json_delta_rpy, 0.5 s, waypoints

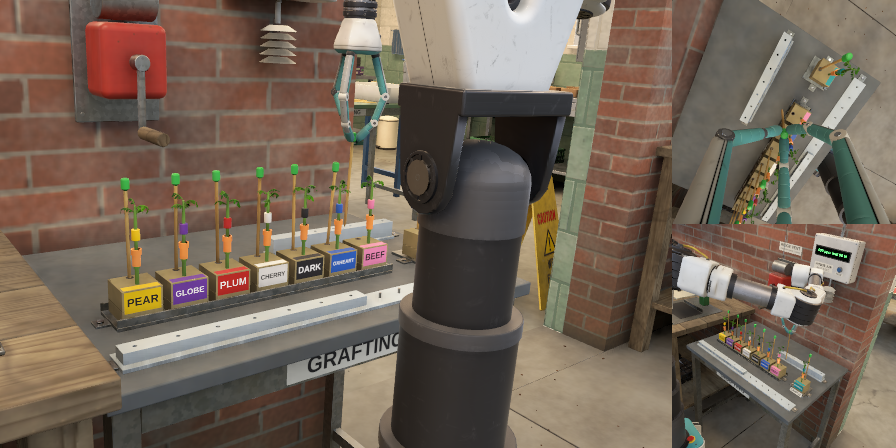R 559 -212 246, 0 0 -100, -99 -12 0, 7, tips 0 -10 199, 9 5 199, -9 5 199. Camera -446 414 401, 83 -49 -27, -50 -86 5

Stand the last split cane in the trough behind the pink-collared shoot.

{"arm": {"position": {"x": -37.7, "y": -7.4, "z": -6.4}, "grip": 0.00, "thumb": {"thumb_x": 0.0, "thumb_y": 8.0, "thumb_z": -3.1}, "index": {"index_x": -10.9, "index_y": -6.2, "index_z": -4.5}, "middle": {"middle_x": 10.9, "middle_y": -6.2, "middle_z": -4.5}}}
